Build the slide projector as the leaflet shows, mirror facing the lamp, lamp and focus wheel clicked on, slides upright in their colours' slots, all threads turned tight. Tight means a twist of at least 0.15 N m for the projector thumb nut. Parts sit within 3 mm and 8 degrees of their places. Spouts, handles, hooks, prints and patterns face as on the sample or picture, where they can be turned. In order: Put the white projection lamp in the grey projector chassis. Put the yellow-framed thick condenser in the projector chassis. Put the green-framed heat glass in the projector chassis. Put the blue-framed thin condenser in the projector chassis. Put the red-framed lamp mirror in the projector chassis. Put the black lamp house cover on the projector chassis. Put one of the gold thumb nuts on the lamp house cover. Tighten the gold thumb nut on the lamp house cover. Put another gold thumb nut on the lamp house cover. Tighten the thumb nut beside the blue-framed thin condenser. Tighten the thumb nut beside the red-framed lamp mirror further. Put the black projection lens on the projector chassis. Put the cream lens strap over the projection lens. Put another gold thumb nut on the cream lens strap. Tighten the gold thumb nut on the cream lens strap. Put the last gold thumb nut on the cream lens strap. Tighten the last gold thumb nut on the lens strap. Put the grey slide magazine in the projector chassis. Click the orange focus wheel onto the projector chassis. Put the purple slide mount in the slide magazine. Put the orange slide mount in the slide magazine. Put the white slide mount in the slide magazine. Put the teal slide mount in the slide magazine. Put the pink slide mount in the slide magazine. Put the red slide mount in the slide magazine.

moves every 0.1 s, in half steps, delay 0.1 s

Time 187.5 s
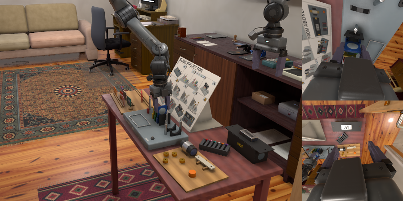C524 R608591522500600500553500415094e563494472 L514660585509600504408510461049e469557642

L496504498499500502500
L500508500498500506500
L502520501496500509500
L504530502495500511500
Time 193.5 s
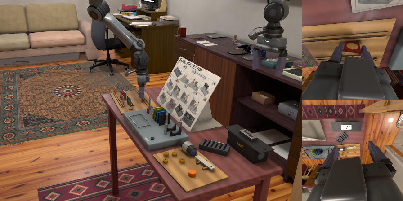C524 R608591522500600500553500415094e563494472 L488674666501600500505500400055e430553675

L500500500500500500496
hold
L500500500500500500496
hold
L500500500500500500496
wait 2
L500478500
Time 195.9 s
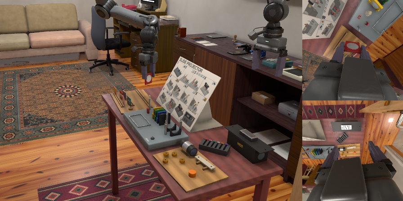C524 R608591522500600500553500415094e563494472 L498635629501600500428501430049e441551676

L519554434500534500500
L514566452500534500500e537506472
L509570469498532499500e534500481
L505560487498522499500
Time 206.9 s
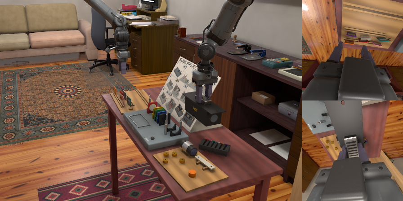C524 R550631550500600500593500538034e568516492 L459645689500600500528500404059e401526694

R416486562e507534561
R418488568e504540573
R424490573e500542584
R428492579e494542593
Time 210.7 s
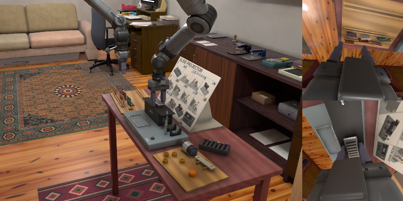C524 R510658597500600500592500539044e547546546 L459645690500600500528500404059e401526694

hold
hold
hold
hold
R501482498e513490499
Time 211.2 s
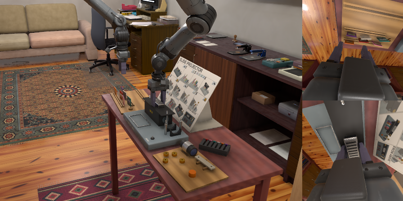C524 R510658597500600500592500539042e547546546 L459645690500600500528500404059e401526694

R502462490500502500493e524484490
R505454467500506500500
R506456440500508500500
R507470416500510500500
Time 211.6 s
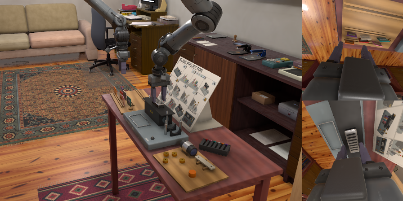C524 R510649590500600500594500535042e554543539 L459645690500600500528500404059e401526694

R508488404500512500500
R508502397499512502494e524484417
R508508397499512502500e518480419
R511512401500514500500e512480418
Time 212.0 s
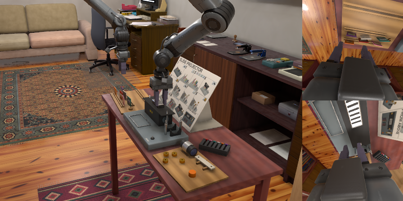C524 R512648569500600500596500526029e559539520 L459645690500600500528500404059e401526694

R507518399500514500500e508480419
R509520400500512500500e504478424
R509522400500512500500e499478428
R509528404500512500500e493482432
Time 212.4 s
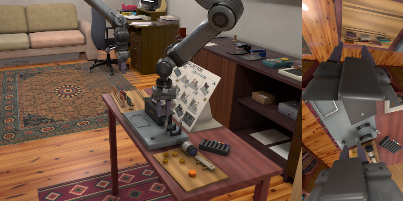C524 R514652546500600500599500516029e560535503 L459645690500600500528500404059e401526694

R507534410500512500500e480492429
R506534422500510500500e477498441
R506534440500508500500
R506536455501508498500
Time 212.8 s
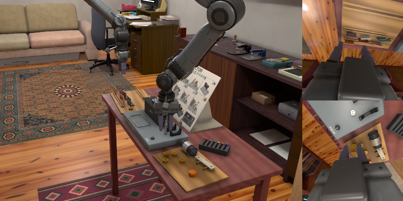C524 R515659530499600500600501509029e557534493 L459645689500600500528500404059e401526694

R504540458500508500500e473512476
R502544464500506500500e471518481
R501548472500506500500e478524502
R501546487500506500500
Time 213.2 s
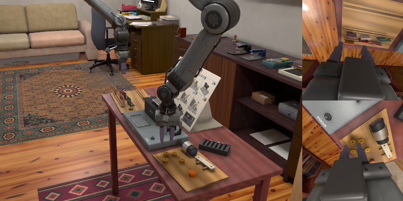C524 R516670521500600500600500503029e551538489 L459645689500600500528500404059e401526694

R500536494500506500500
R501520498
hold
hold
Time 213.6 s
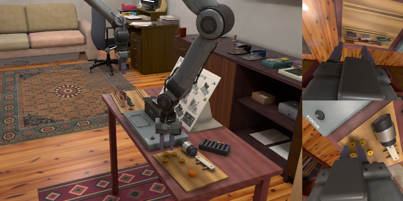C524 R516675521500600500600500501029e549541491 L459645690500600500528500404059e401526694

hold
R499508497
R498518499
R496524500
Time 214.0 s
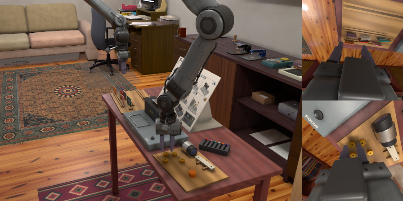C524 R516676520500600500600500501029e548541491 L459645690500600500528500404059e401526694

R497526501
R500526500
R500522500
R504514502501500498472
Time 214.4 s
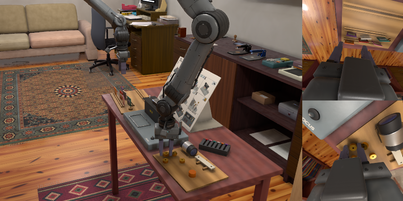C524 R516681520500600500600500501029e546545493 L458645690500600500528500404059e401526694

hold
hold
hold
hold
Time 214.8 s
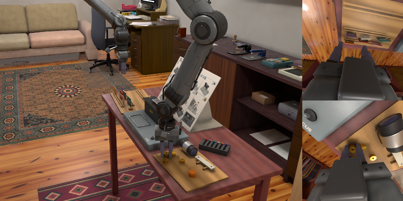C524 R516682520501600500600499501021e545546494 L459645690500600500528500404059e401526694

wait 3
R500480500
R499456502
R499430513500496500500e533458477
R497416529500494500500e537454479
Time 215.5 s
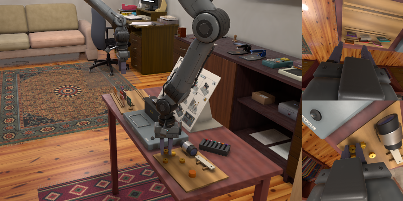C524 R516678521501600500600499501021e547543491 L458645690500600500528500404059e401526694

R493416549499492502500e531464489
R487424568499490502500e526478506
R486436587500488500500e519496527
R485450598500488500500e512512544
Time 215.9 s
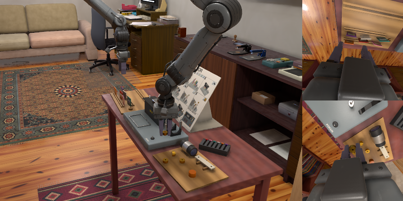C524 R514658533500600500600500508021e555535491 L459645690500600500528500404059e401526694

R482462601500490500500e506524559
R482472601500490500500e500532569
R480478604500490500500e492536577
R484482606500490500500e487536583
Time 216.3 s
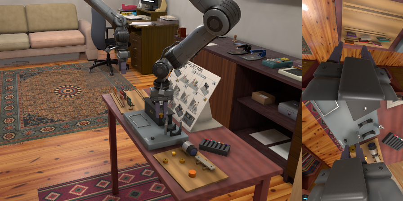C524 R510650555500600500599500516021e555541506 L459645690500600500528500404059e401526694

R482486605500490500500e482534590
R482490605500490500500e476530594
R482492607500490500500e474526595
R482494607500490500500e471520596
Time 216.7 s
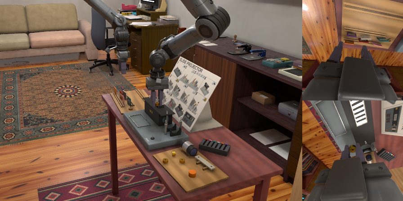C524 R507647576500600500597500523021e552547520 L459645690500600500528500404059e401526694

R482494607498488499500
R484494606500488500500
R484494606500490500500
R483496603500490500500
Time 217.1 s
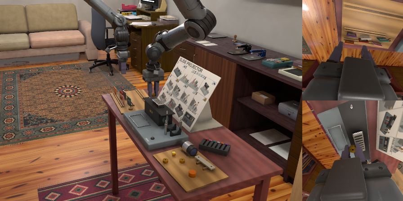C524 R503646599500600500595500531021e544550542 L458645690500600500528500404059e401526694

R484502591500492500500
R488510571500494500500
R494520541501496498500
R498526516503496499500
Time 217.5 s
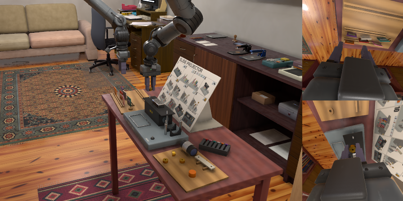C524 R500647619500600499593500537021e535549559 L459645690500600500528500404059e401526694

R499520502502498501500
hold
hold
hold
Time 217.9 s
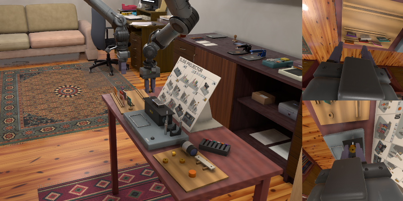C524 R499651621500600500592500539021e533549561 L459645690500600500528500404059e401526694

R503510499
R503520499
R500522500
R500522500e489498511
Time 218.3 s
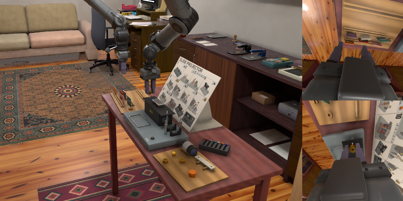C524 R500653621500600500592500538021e531550562 L459645690500600500528500404059e401526694

R500520500
R500516500
R500510500
R501504498
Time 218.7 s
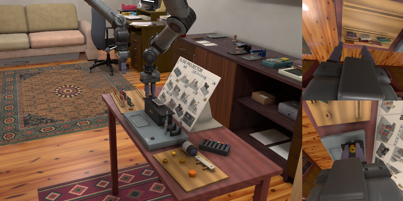C524 R499657621500600500592500538021e530549563 L459645690500600500528500404059e401526694

hold
hold
R501502498498528499500
R501502498498560499500
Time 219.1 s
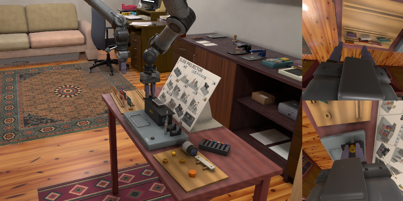C524 R499657621500600500595500531021e529550562 L459645690500600500528500404059e401526694

R501502498500582500500
R501502498500596500500
R501502498500604500500e477528467
R501502498500606500500
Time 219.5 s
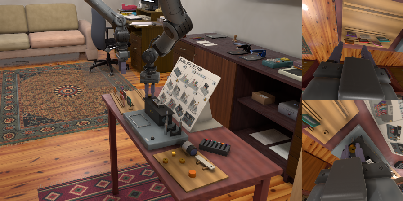C524 R499657621500600500596500473021e526554557 L458645690500600500528500404059e401526694

R501502498500606500500
R501502498500606500500
R501502498500604500500e464522466
R501502498500604500500
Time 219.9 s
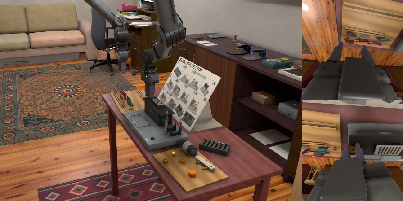C524 R499657621500600500540500408021e517561547 L459645690500600500528500404059e401526694

R501502498500606500500
R503502499500606500500
R501502498500606500500e461512475
R502502496500602500500
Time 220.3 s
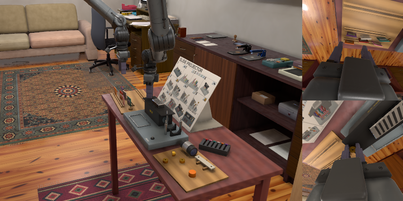C524 R499657622500600500472500404021e510564542 L458645690500600500528500404059e401526694

R502502496500590500500
R502502496500572500500e456506486
R502502496500542500500
hold
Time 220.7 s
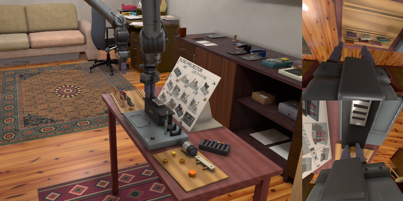C524 R499657622500600500422500438021e500566539 L458645690500600500528500404059e401526694

hold
hold
R502502496500504500510
R502502496500502500508
R502502496500476500500
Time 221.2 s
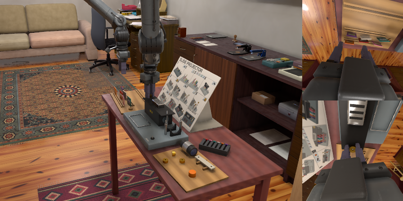C524 R499657622500600500420500440021e500566539 L459645690500600500528500404059e401526694

R502502496500444500500
R503500499500416500500
R502498501500400500500
R501498503500396500500e544490520
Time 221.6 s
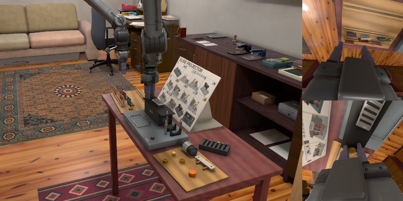C524 R500658621500600500458500409029e506565540 L459645690500600500528500404059e401526694

R500500500499394502500
R500500500499394502500
R500500500500394500500e545482534
R500500500500396500500
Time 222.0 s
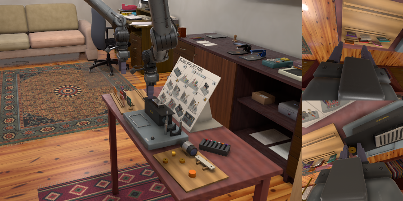C524 R499658621500600500527500404029e513563544 L459645690500600500528500404059e401526694

R502500501499396502500
R500500500499394502500
R499498502500394500500e536470543
R499498502500394500500
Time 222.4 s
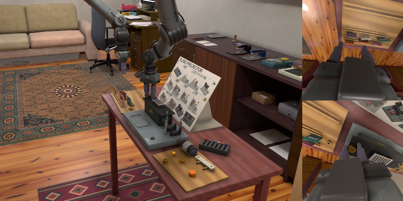C524 R500658621500600500589500454029e522558551 L459645690500600500528500404059e401526694

R500500500498396499500
R499500497498396499500
R497500501499394502500
R501500503499394502500e519468543
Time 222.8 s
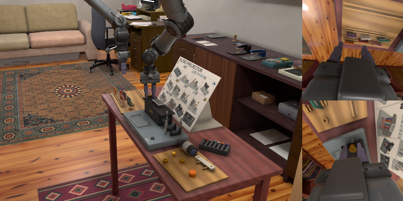C524 R499658621501600500595499532029e528552560 L459645690500600500528500404059e401526694

R502500501500394500500
R500498500500394500500
R498498499500396500500
R499500502500410500500
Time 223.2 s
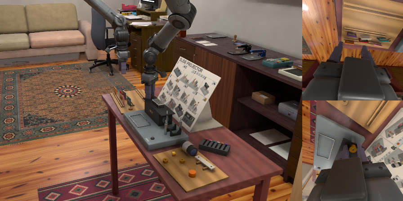C524 R500658621500600500533500594029e532544570 L459645690500600500528500404059e401526694

R500500500500428500472
R500500500500456500500
R500500500500486500500
R498500499500524500500
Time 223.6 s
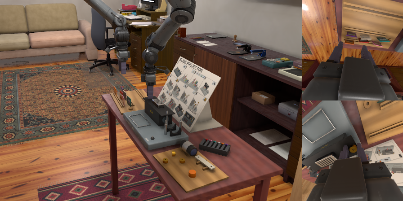C524 R500658621500600500488500599029e532541573 L459645690500600500528500404059e401526694

R500500500500558500500
R501500498497584501500
R501500498500600500500
R501500498500606500500
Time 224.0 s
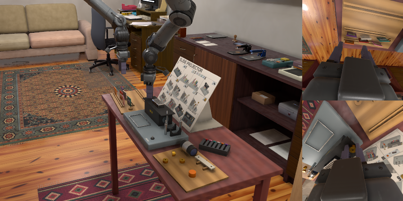C524 R499657622500600500526500596021e532544570 L459645690500600500528500404059e401526694

R501500498500608500500
R501500498500608500500
R501500498500606500500e481526466
R501500498500606500500
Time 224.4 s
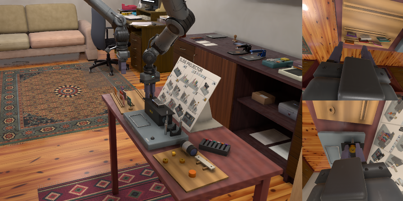C524 R499657621500600500588500547021e528552561 L458645690500600500528500404059e401526694

R501500498500608500500
R501500498500608500500
R501500498500608500500
R501500498500606500500e467524465
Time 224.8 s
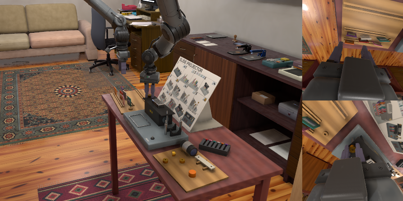C524 R499658621500600500591500459021e520559551 L458645690500600500528500404059e401526694

R501500498500606500500
R501500498500608500500
R501500498500608500500
R501500498500606500500e458514472
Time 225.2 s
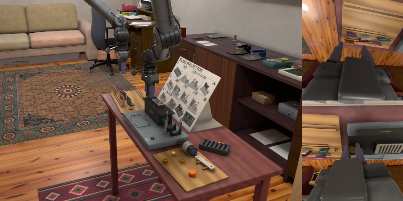C524 R499658621500600500533500406021e511564543 L458645690500600500528500404059e401526694

R501500498500608500500
R501500498500608500500
R501500498500604500500
R501500498500592500500e467506491
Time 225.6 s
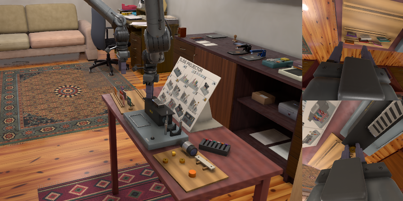C524 R499658622500600500455500411021e502566539 L458645690500600500528500404059e401526694

R501500498500572500500
R501500498500542500500
hold
hold
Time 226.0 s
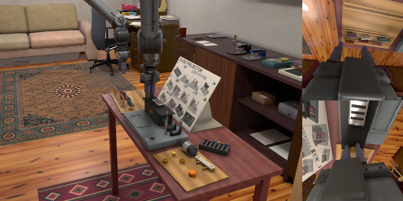C524 R499658622500600500421500439021e498566538 L458645690500600500528500404059e401526694

R501500498500502500510
R501500498500500500508
R501500498500474500500
R501500498500442500500
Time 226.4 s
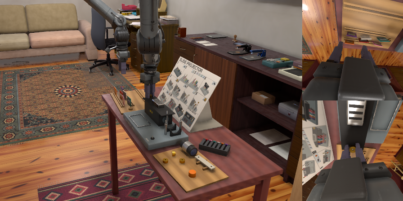C524 R499658621500600500421500438023e499566538 L458645690500600500528500404059e401526694

R500500500500416500500
R501500503500400500500e545494512
R499500502500394500500
R502498501500392500500
